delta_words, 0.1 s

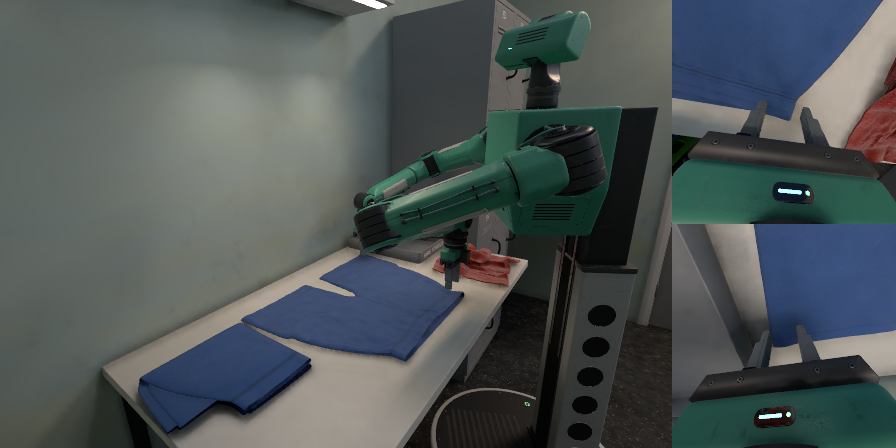R 102 537 1385, 0 100 0, -62 0 -78, 37. L 349 518 1034, -1 100 0, 62 0 79, 51. Base. Camera 572, -1 29 96, 100 4 0

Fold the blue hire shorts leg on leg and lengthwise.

R right 5 down 4 away 2 L right 3 down 12 away 2 close 15 B500500500
